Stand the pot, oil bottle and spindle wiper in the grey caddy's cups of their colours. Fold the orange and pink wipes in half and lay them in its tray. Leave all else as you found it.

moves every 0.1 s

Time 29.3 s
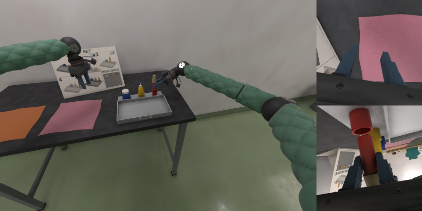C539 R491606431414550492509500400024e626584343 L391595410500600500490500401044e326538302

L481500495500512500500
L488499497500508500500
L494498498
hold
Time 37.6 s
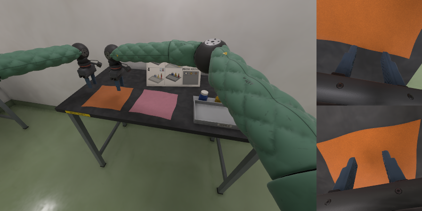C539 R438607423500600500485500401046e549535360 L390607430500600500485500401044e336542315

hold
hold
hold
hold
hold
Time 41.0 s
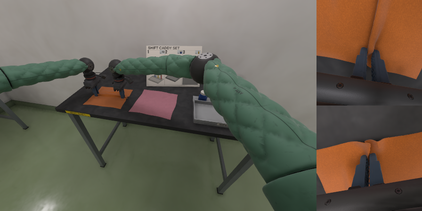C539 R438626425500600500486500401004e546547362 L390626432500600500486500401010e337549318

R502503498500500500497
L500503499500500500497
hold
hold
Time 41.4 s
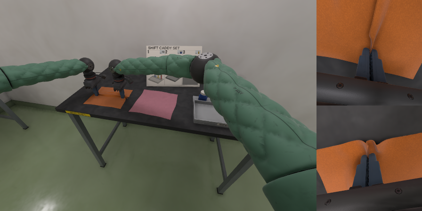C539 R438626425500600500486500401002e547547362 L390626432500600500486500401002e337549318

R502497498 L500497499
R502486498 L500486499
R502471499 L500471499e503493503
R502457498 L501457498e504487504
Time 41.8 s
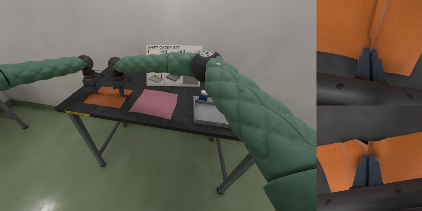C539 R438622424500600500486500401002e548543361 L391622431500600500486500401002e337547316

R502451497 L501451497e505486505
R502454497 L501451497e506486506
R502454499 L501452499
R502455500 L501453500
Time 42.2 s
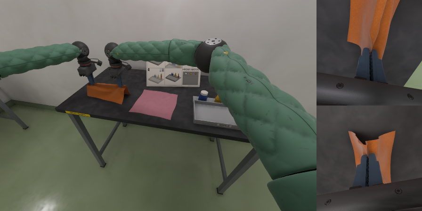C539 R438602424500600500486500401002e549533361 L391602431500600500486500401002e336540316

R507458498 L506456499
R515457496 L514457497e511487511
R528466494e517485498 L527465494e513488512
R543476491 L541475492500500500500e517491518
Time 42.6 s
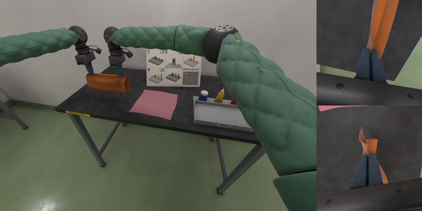C539 R444586423500600500486500401002e556524359 L397586430500600500486500401002e339534317

R552488490 L551486490e518495519
R555496490 L554495491e520497521
R556500489 L554499490
R554501489499501500500 L554500490500501500500
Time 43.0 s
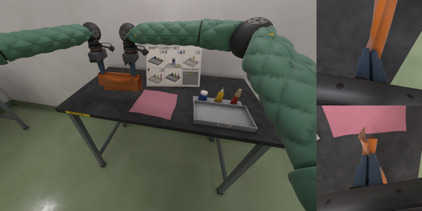C539 R466583419499600501486500401002e578520357 L418583427500600500486500401002e344531323

R555501489 L555500489e525499524
R556501489 L556500489e527499525
R557500488 L556500489e528500525
R556500488500501499500 L555500490e529502525
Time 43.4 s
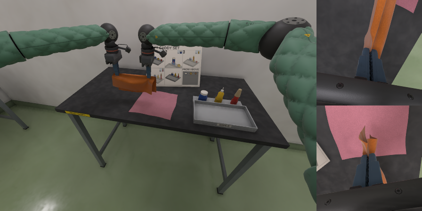C539 R489583415499600500485500401002e600520353 L441583423500600500485500401002e353529331

R555500489 L554500490500501500500e531501525
R554500489 L554501490e533500525
R554500489 L553501490e535500525
R556500489 L555501489e536500524
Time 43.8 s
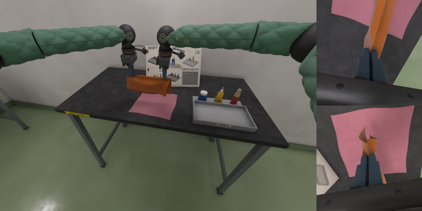C539 R511584411499600501485500401002e620520345 L463584419500600500484500401002e364527340

R556501489499501500500 L555500489e538502524
R556500489 L556500489500501500500e541501524
R555500489500501499500 L555500490e542501523
R555500489 L555500490e543502522
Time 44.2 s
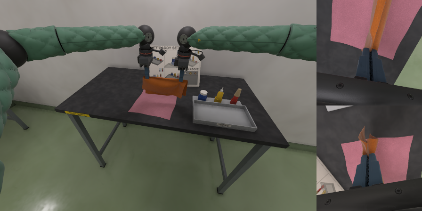C539 R534585407499600500484500401002e638522334 L486584415500600500483500401002e378525348

R554500489 L554501490e544503521
R553500489 L553501490e545502519
R553499489 L553500490e547503518
R554500489500501499500 L553500490500501500500e549504517
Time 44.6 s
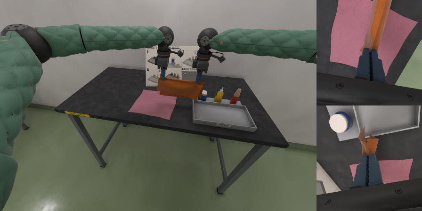C539 R557585403499600500483500401002e654524321 L509585411500600500483500401002e395524355

R554500489 L553500490e550505516
R552500489 L552500490e550506514
R553499489 L552500490e551505512
R553499489499501500500 L553500490e553505510
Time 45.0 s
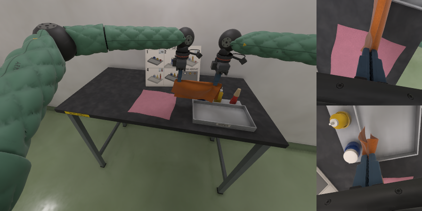C539 R580586399499600501483500402002e667528306 L532585408499600499482499402002e414524361

R552499489 L553500490501501499500e552506508
R553500489500501499500 L552500490e555507507
R551499489 L551500490e555507505
R548499490 L548500491500500500500e554508503
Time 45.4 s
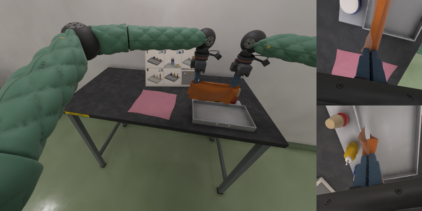C539 R602586395499600500481500402002e677532292 L554586404500600500482500402002e434524363

R540499491 L539500492e546508501
R528499494 L528499494e535508500
R516498496 L515499497e524507500
R505498498 L504499499
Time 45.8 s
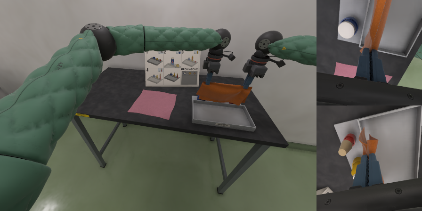C539 R615587393499600500481500402002e680534284 L567586402500600500482500402002e445524363

hold
hold
hold
hold
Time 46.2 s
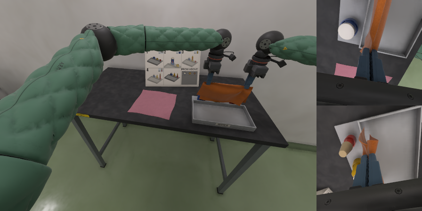C539 R615587392499600500481500402002e681534284 L568586402500600500482500402002e447524363

hold
hold
R497509496 L496510497500501500500
R495519493 L494521493501501500500
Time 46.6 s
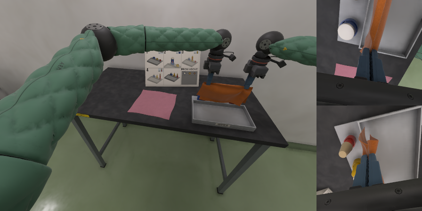C539 R615588392499600500481500402002e681535284 L568587401500600500481500402002e446525363

R495525488503501498500 L493527489504500499500
R495523485507501498500 L493525485507500499500e494509502
R495520480510500498500 L493522481509500498500e493504501
R495517478512500497500 L494518478512500498500
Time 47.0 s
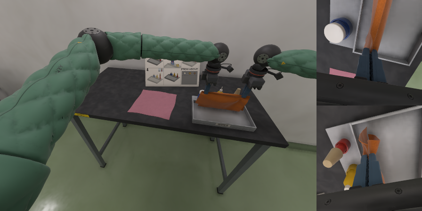C539 R613598386501600508481508402002e685539277 L566598395502600508481508402002e441527364

R495516477513500497500 L494516478513500497500
R495515478513500497500e508510478 L494516479513500497500
R494515479512500497500e508509478 L493516480512500498500
R494516480513500497500e508511477 L494517480512500498500
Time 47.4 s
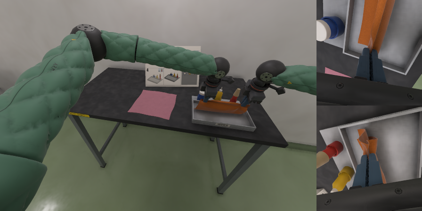C539 R612606378506596526482527405002e689544266 L564606387505596527482527406002e438525364

R496514482512500498500 L494515482512500498500
R496512483510500498500 L495512483511500498500
R496512484510500498500 L495512484510500498500
R496512485510500498500 L495512486510500498500
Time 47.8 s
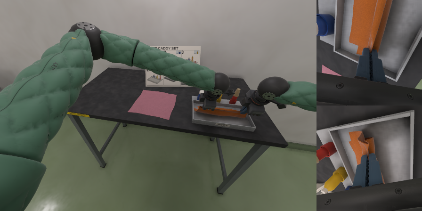C539 R610612371508591542483542411002e692549257 L563612380509590542483543411002e437524364

R496511485510500498500 L495512486510500498500
R497510486510500497500 L496511486509500498500
R497509487509500498500 L496511487508500499500e512502500
R497507489507500499522 L496508490507500499522e511502500
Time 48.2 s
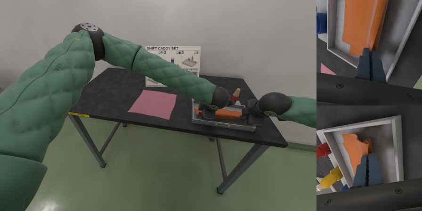C539 R609617366510584553484554418002e693552250 L562617375511584553484554417002e440524364

R497504493504500499500 L496504494
L497501498502499500500
hold
R499498499
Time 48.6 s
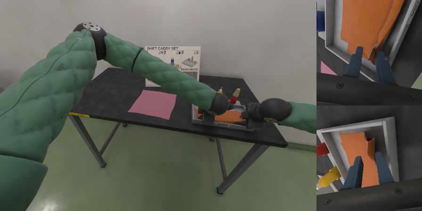C539 R609619364511582556485557419024e693553248 L561619374511582557485558420024e441524364

hold
hold
hold
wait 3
R498499500 L498499499
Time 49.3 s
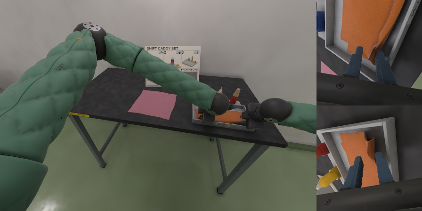C539 R609618364511582556485557420024e693553248 L561619374511582557485558420024e441524364

hold
R498498499 L498498499
hold
hold
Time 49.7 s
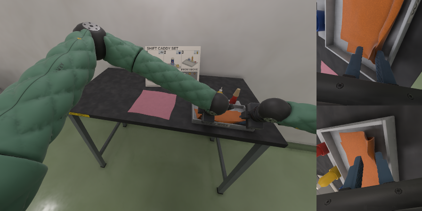C539 R609618364511582556485557420024e693553248 L561619374511582557485558420024e441524364

R498488495497500500500 L498488495497500500500
R496477491494500501500 L496477491493500501500
R490467489489500502500 L490467489489500502500
R483465491485500503500 L482466492486500503500
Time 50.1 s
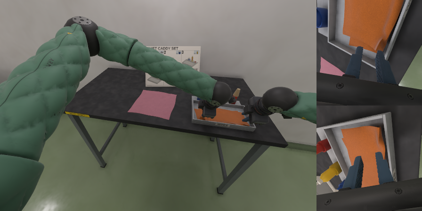C539 R606609361509588546484547413024e693551249 L558609370509588547483548414024e436520363

R471474502483500503500e491478545 L472474502483500503500
R461484512482500503500e484475563 L463485513481500504500e461505499
R456492519482500503500e478477571 L456494520481500504500e460511499
R453496520481501504500e473480571 L454495522482500504500e461514499
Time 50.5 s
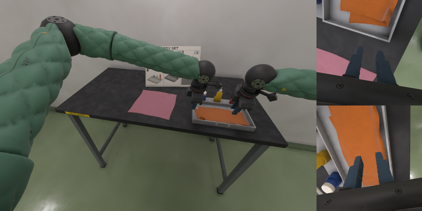C539 R591603366505597522482522404024e687542272 L543603376504598522481522404024e419520361

R454497519482501504500e470484568 L454497521482500504500e464519498
R453495519483500504503e466486566 L454495522483500503503e466517497
R454497521489500502500e466489559 L455498522489501502500
R453499523494501501506 L454499525494501502506
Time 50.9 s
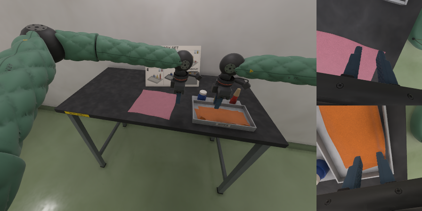C539 R571602375501600501480501402030e674534298 L524602386501600501480501402030e403524359

R452501524 L453501526498501501500
R453502525500502500504 L454502526500502500503e470509492
R454503525 L454503527
R454503525501502501503e460498543 L454503528500502500504
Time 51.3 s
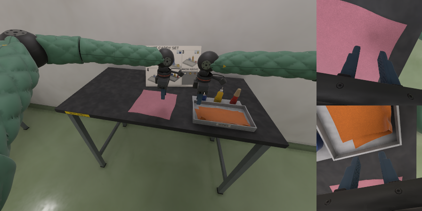C539 R552604386501600500478500402037e660532317 L505604397500600500478500402037e389527354

R453504525 L454504527
R453502526500502500504 L453503527501502500503e476510491
R453503525500502500500 L453502527e478509491
R454502525501502500503 L454502527501501501503e481510492
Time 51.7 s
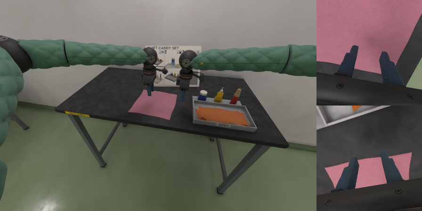C539 R532606397501600499475499403044e643531333 L485606409501600500475500403043e377530349

R456503524 L456503525500502501500e484510493
R460502521501501500500 L461502523e487509494
R470501515 L471501517e491508496
R481500510501501501500 L482500511e498507500
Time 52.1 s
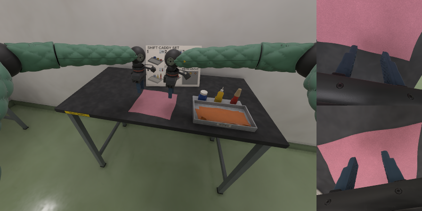C539 R518607405501600500474500403044e628532343 L471607418500600500474500404043e369533344

R492499504 L492498505
R499499500
R502498499500500500500
hold
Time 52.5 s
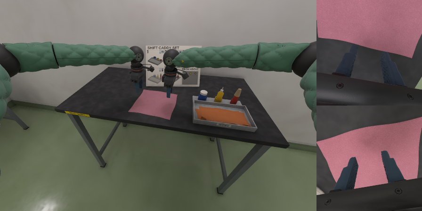C539 R516607406500600500473500404044e625532345 L469607419500600500474500403043e368533344

hold
R500499499 L500499499500501500500
R501499499
R502499498
hold
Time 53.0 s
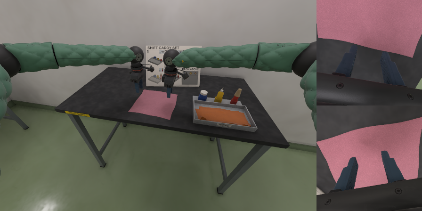C539 R516607406500600500473500404044e626532344 L469607419500600500473500404043e368533344

hold
hold
R505499498500496500500
R510499497500491500500
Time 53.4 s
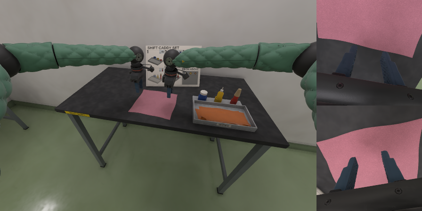C539 R517608405501600500475500403044e626532344 L469607419500600500473500404043e368533344

R516499496500487500500
R520499495500484500500
R522500495500481500500
R522500495500481500500
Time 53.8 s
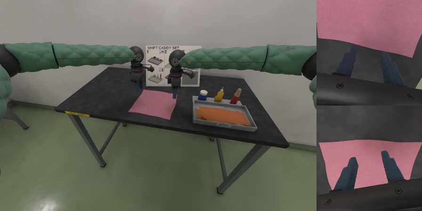C539 R525608404501600500498500400044e633533340 L469607419500600500473500404043e368533344

R522500495500481500500
R521499495500482500500e513504492
R521499495500481500500
R521499495500482500500
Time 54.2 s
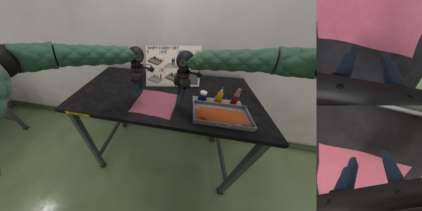C539 R534608402500600500526500403044e640534336 L469607419500600500473500404043e368533344

R522500494500481500500
R522500494500481500500
R521500495500481500500
R521499495500481500500
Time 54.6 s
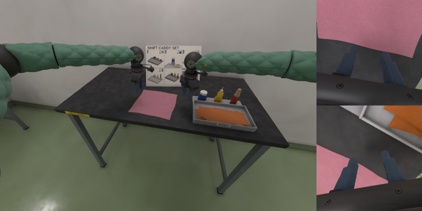C539 R543609401500600500552500415044e647536330 L469607419500600500473500404043e368533344

R521499495500482500500
R521499495500482500500e509502492
R521499495500481499500e509502492
R522498494500481499500
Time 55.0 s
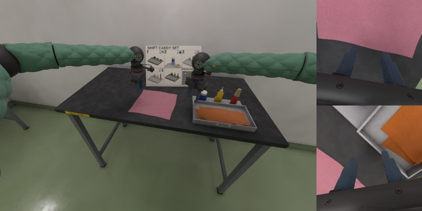C539 R552609399500600501574500433044e654537324 L469607419500600500473500404043e368533344

R521500494500481500500
R521500495500481500500
R521500495500481500500
R521499495500482500500
